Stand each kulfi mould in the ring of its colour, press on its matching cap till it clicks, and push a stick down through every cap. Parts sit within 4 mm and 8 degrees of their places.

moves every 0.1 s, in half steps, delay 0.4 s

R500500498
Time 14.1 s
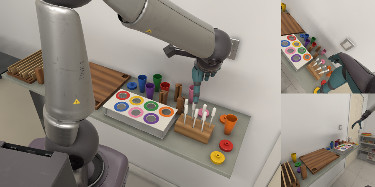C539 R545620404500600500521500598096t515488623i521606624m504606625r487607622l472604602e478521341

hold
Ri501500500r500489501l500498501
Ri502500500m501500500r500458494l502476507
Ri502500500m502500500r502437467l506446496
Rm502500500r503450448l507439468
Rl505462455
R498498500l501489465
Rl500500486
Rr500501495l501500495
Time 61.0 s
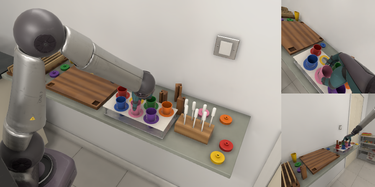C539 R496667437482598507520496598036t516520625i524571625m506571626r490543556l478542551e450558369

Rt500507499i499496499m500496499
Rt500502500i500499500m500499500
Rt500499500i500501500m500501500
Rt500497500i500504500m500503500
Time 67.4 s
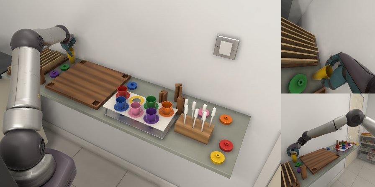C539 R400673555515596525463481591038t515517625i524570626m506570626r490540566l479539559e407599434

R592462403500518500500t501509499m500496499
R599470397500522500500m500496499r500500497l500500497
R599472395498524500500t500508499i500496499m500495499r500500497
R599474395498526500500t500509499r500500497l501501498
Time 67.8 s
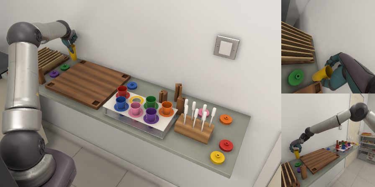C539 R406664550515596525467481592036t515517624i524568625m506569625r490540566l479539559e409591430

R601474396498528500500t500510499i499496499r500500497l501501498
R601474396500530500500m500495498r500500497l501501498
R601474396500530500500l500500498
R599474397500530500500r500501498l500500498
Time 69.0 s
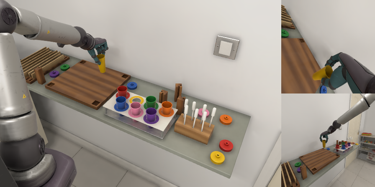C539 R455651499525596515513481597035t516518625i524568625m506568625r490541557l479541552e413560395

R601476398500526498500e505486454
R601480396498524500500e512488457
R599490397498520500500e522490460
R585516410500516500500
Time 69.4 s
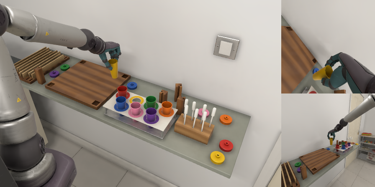C539 R471647482527596511530481594035t515518625i523568625m506568625r490542556l478542551e412557386

R570544427500514500500
R549562449
R529566469
R514552483
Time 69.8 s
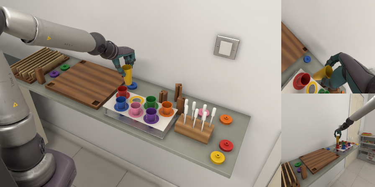C539 R488644465528596507542481589035t515518625i523568625m506569625r490542556l478542551e415554378

hold
hold
hold
hold
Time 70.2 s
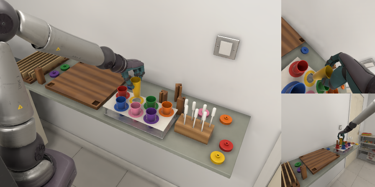C539 R495653457528596505546482587035t515518625i523568625m506569625r490542556l478542551e423554377

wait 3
R498500500
hold
hold
Rt501510498i500497499r500501499
hold
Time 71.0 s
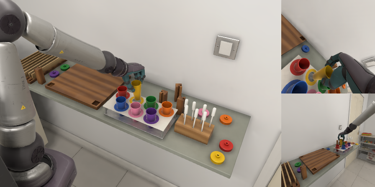C539 R496656456529596505546482587035t515518625i523568625m506569625r490542556l478542551e426554377

hold
hold
R502506500499500506500
R502516502497500510500
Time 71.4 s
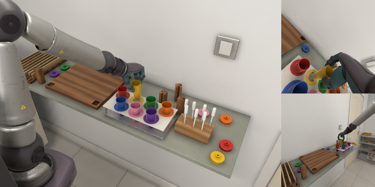C539 R495657456529596505546482587035t515518625i524568625m506569625r490543556l478542551e426554377

R504532502
R502544500499500506500
R500556498
R500560498
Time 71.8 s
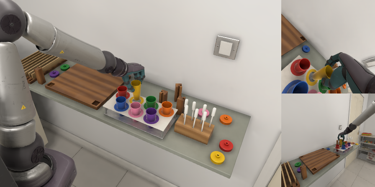C539 R495657457527596505546482587035t515519624i524568625m506569625r490543556l478542551e427555378

R498552498
R498538500
R498522498
hold
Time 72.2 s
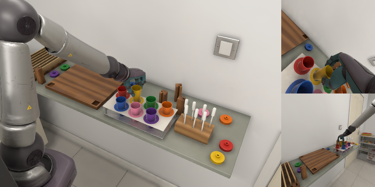C539 R496664457524597504547485587035t515519624i524568625m506569625r490543556l478542551e433556380

R500502498
hold
R500498498
hold
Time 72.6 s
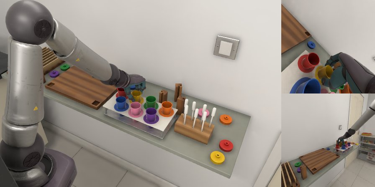C539 R496671457524597504547485587035t515519624i524568625m506569625r490543556l478542551e440558382

Rt500505500i500498500m500497500
R500496498t500501500i500499500m500499500
Rt500498500i500502500m500502500
Rt500496500i500504500m500504500
Rt500491500i500513500m500514500r500499502l500499501
Rt500486499i500518500m500518499r500498506l501498505
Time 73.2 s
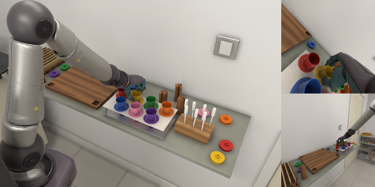C539 R496671457524597504547485587036t515518625i524569625m506569626r490543556l478542551e441558382

R498488498t500491499m500514499r500499504l500499503
R498472498t500496500r500498504l501499505
R497456508r500499505l501499504
R495444528500500504500
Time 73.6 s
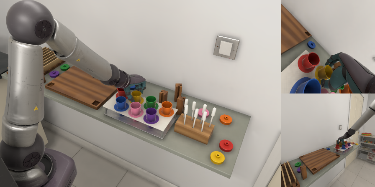C539 R496671457524597504547485587052t515511625i524577625m506579626r490542557l478541552e441558382

R493444550499500506500r500501503l500499502
R488464577497498512500r500500502
R486488601496496516500l500500501
R484508617496496520500
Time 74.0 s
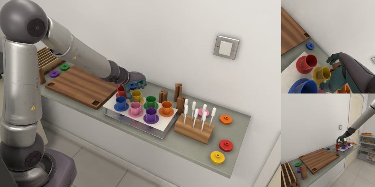C539 R495667458524597504547485587069t515505624i524588625m506589625r490540563l479539558e437557381

R484520623496496522500
R482534621496496522500
R483548611496496520500
R487570591498496516500
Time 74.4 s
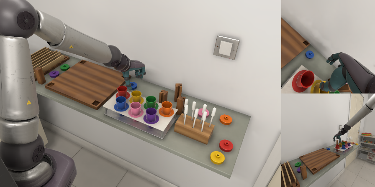C539 R493662471517599503547490588069t515505625i524588625m506589625r490540566l479539559e429558390

R491584567499496512500
R494582540
R498566520
R499540506
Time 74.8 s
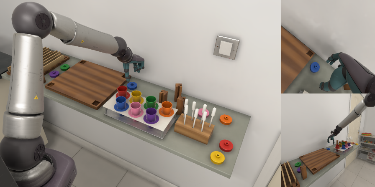C539 R490668491504600500546498589069t515505625i524588625m506589625r490540566l479539559e430567406

R500518500
hold
hold
hold
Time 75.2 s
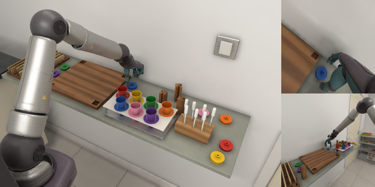C539 R489681498500600499544501590069t515505625i524588625m506589625r490540566l479539559e436576416

R500514498t500504500i500494500m500495500
R500528498
R500536498t500504500i500494500m500495500
R500530498502500502500t500504500i500495500m500495500
R500518498t500504500i500495500m500495500
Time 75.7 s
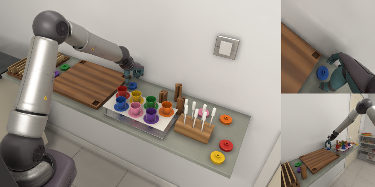C539 R489682498500600500544500590069t515505625i524588625m506589625r490540566l479539559e437577416

Rt500504500i500495500m500495500
Rt500504500i500495500m500495500
Rt500504500i500495500m500496500
Rt500504500i500495500m500496500
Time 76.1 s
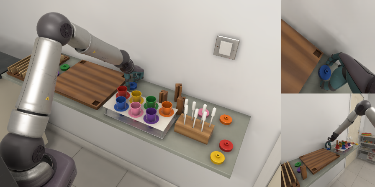C539 R489687499500600500544500590058t515509625i524581625m506583625r490540566l479539559e440579418

R498496498t500499500i499501500m500496500
R498478498m500496500
R498456498t500505500i499498500m500499500
R499426492t500511499i500495500m500499500r500500498l500500498e457472484
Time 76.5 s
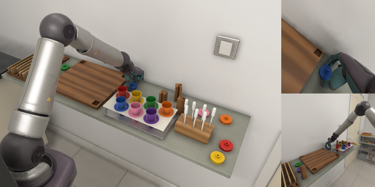C539 R489688498500600500544500590048t515513625i524575625m506576625r490540566l479539559e441579417

R498404484t500512498i500494499m500498499r500500497l501500497e451462471
R494394461t501511499i500494499m500496499r500500497e453448451
R490398437i499493499m500495499r500500497l501501497e461440432
R487418408r500500497e470436415
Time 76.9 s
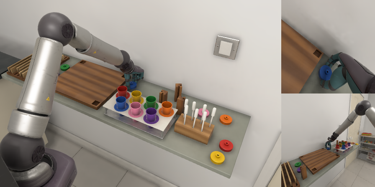C539 R489686498499600500544500590048t515512625i523575625m506574625r490540566l479539559e440578417

R481440390r500500497l500500498e475438405
R480460379r500500497l500500498e482442400
R479472373
R479478371r500501497l500501498
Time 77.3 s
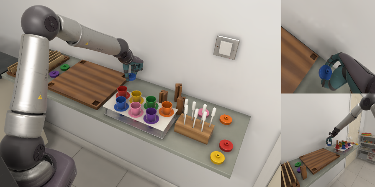C539 R488670494500600501544499590045t515515624i524574625m506575625r490540563l479539556e432570409

R479480371
R478480375
R479484385498500500500r499501499l500501499
R485498410
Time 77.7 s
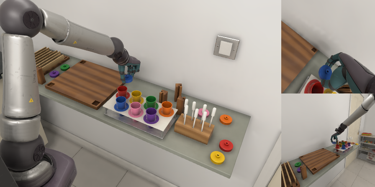C539 R485661475500600501544499590045t515514625i524574626m506574625r491540559l479540553e429560393

R490514439
R495518467r500502499
hold
hold
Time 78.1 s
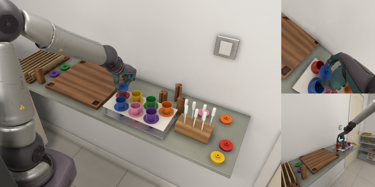C539 R481658454500600501545499590045t515514625i524574626m506574625r490541557l479541552e425554375

hold
hold
R504512498502500502500
R506522501506500505500
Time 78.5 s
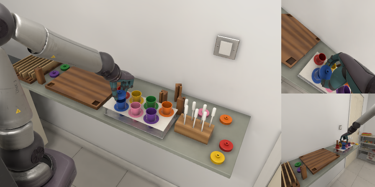C539 R480660447500600500544500590045t515514625i524574626m506574625r490542556l478542551e424553370

R506530501
R504530500
R500528498
R498524498
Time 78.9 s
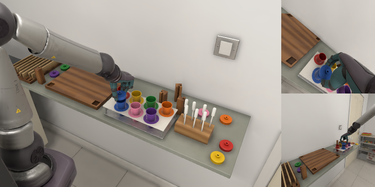C539 R480661446499600501544500590045t515514625i524574626m506574625r490543556l478542551e424553370

R498516498
R500508498
hold
hold
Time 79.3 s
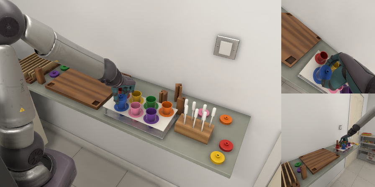C539 R481666447498600502544499590045t515514625i524574626m506574625r490543556l478542551e428554373

hold
Rt501508499i500495499m500497499
R500498500t500503500i500498500m500499500
Rt500499500i500501500m500501500
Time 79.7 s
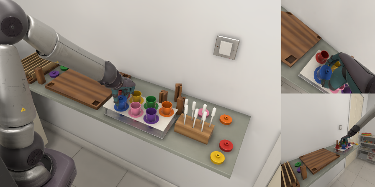C539 R480668447498600502544499590045t515514625i524574626m506574625r490543556l478542551e429554374

R500496500t500497500i500504500m500503500
R500482498t500495500i500505500m500505500
R502464502502500498500t500489500i500514500m500514500r500498504l500499501
R510452517509500493500t500493500i500511500m500511500r500499503l501498505
R517450536515500487500t500497500r500498507l500499504
R520466542517502488500l500499503
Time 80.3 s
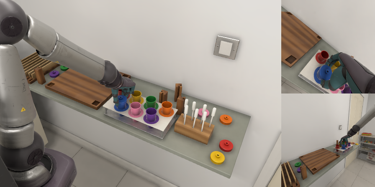C539 R480667447498600502545499590050t515512625i524577626m506576625r490543556l478542551e429554374

R518486538513502489500r500500504l500500502
R512504523t500501500r500500502
R507512511504500496500r500500502l500500502
R502518502
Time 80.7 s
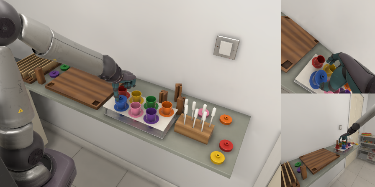C539 R482660451502600508544492589069t515504625i524588626m507588625r490541562l478540555e427553372

R500524498l500500502
R500528498r500500501l501500501
R498536498l501500501
R500536500
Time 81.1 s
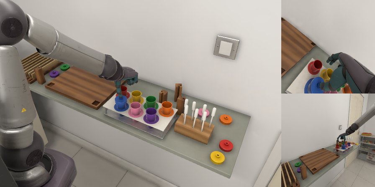C539 R484660455506599512544486589068t515505625i524588626m507588625r490540565l478540558e429554373

R504504504500500500500t501502501i500499500l500499501
R508504505
Rt503503502
hold
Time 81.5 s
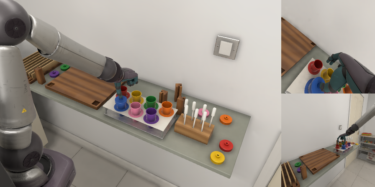C539 R484661455507599513544485588069t514504623i524588626m507588625r490540566l479540559e432554374

Rt500507502
R504502502500500500500t499509502e496498496
Rt498511502e499498494
Rt497512501
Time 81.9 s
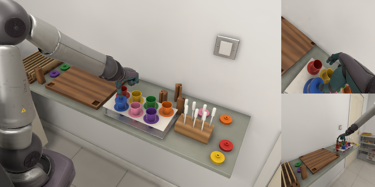C539 R485661456507599512544486589071t516502624i524588626m507588625r490540566l478539560e431554376

Rt496513501
R496492500t495515501
R496482502t494515500
R498480504t494514500
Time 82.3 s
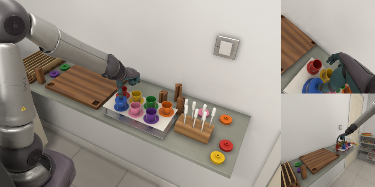C539 R486662456506599509543489590073t519500624i524588626m507588625r490540566l478539560e430555378

hold
Rt500499500
Rt502492500
hold
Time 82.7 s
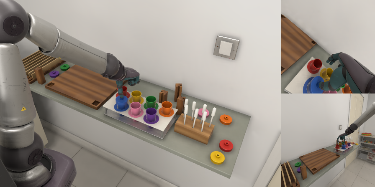C539 R486661455505600508544490589065t515508625i524588626m507588625r490540566l478539560e429555377

Rt502494500
hold
hold
hold
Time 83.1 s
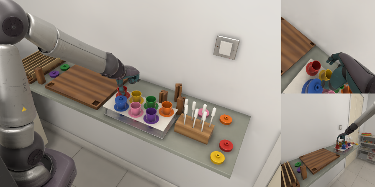C539 R486659456507599511544487589063t514510625i524588626m507588625r490540566l478539560e429554375

hold
R512484499500502500500i500501500
R530474497500506502500
R567478493500516502500
R602494488498526504500
